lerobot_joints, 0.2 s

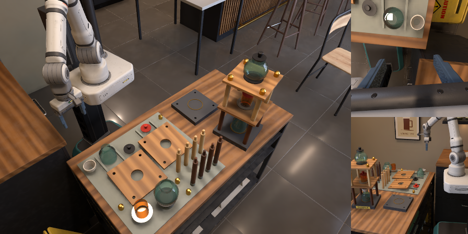R joints 48 11 114 0 54 -50, 350 -328 310, 0 0 -100, 3 -100 0, 84. Torso joints 545. Camera 1094 -644 1082, -40 55 -73, 79 61 2
{"j1.pos": 48.4, "j2.pos": 11.5, "j3.pos": 114.4, "j4.pos": -0.1, "j5.pos": 54.1, "j6.pos": -50.2, "grip.pos": 76, "t1.pos": 544.5}

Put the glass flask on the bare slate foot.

{"j1.pos": 45.1, "j2.pos": 14.2, "j3.pos": 116.7, "j4.pos": -0.1, "j5.pos": 49.1, "j6.pos": -51.4, "grip.pos": 60, "t1.pos": 544.5}
